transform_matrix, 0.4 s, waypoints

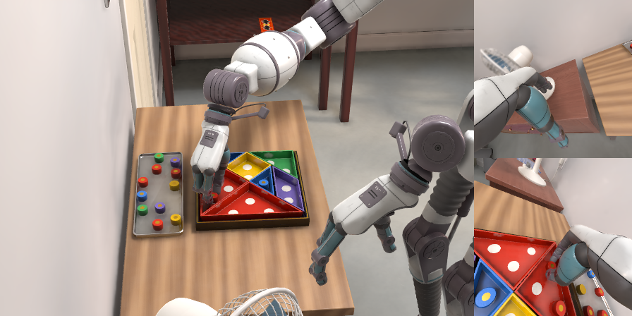R 663 -176 38, 3 3 -100, 78 63 5, 8, tips 21 37 153, 24 76 155, 9 55 83. L 591 317 247, 0 0 -100, -100 0 0, 119, tips 21 13 152, 30 -130 154, 6 -130 154. Base. Camera 1117 1041 1132, -31 -73 -61, -91 40 -1
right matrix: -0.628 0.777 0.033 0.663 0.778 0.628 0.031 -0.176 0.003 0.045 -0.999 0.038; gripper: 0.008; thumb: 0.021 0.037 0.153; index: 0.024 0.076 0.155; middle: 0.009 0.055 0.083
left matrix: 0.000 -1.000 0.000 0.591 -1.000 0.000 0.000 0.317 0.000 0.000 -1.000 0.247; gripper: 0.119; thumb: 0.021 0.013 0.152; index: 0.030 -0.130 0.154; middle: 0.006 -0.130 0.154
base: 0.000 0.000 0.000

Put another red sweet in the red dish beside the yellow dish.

right matrix: -0.628 0.778 0.034 0.663 0.778 0.627 0.031 -0.176 0.002 0.046 -0.999 0.036; gripper: 0.004; thumb: 0.022 0.039 0.153; index: 0.024 0.074 0.154
left matrix: 0.000 -1.000 0.000 0.590 -1.000 0.000 0.000 0.317 0.000 0.000 -1.000 0.247
